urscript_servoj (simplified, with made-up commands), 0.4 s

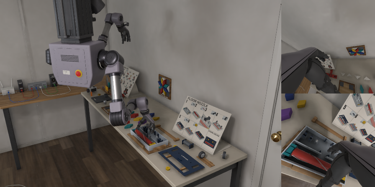R joints -31 14 121 1 -83 57, 222 -340 102, -30 30 -91, 59 -69 -42, 96, tips 15 -12 123, 26 106 124, 5 106 125, -11 40 66, -27 38 59. L joints 81 -21 66 164 111 -171, 643 -31 668, 0 0 -100, -100 0 0, 96, tips 15 12 123, 26 -105 124, 5 -106 125, -16 -106 122, -40 -102 103. Torso joints 785. Base. Camera -1257 -898 967, 87 34 -35, 36 -93 -2
right: servoj([-0.5468, 0.2476, 2.1112, 0.0154, -1.4572, 0.9880])
right: rq_move(0)
right: set_thumb([0.015, -0.012, 0.123])
right: set_index([0.026, 0.106, 0.124])
right: set_middle([0.005, 0.106, 0.125])
right: set_ring([-0.011, 0.040, 0.066])
right: set_little([-0.027, 0.038, 0.059])
left: servoj([1.4075, -0.3649, 1.1565, 2.8602, 1.9384, -2.9874])
left: rq_move(0)
left: set_thumb([0.015, 0.012, 0.123])
left: set_index([0.026, -0.105, 0.124])
left: set_middle([0.005, -0.106, 0.125])
left: set_ring([-0.016, -0.106, 0.122])
left: set_little([-0.040, -0.102, 0.103])
set_torso([0.785])
set_base([0.000, 0.000, 0.0000])

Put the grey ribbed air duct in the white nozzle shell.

right: servoj([-0.5843, 0.4173, 2.1038, 0.1167, -1.3861, 1.0555])
right: rq_move(29)
right: set_thumb([0.015, 0.000, 0.124])
right: set_index([0.025, 0.095, 0.125])
right: set_middle([0.005, 0.098, 0.125])
right: set_ring([-0.012, 0.040, 0.065])
set_base([0.000, 0.000, -0.0003])
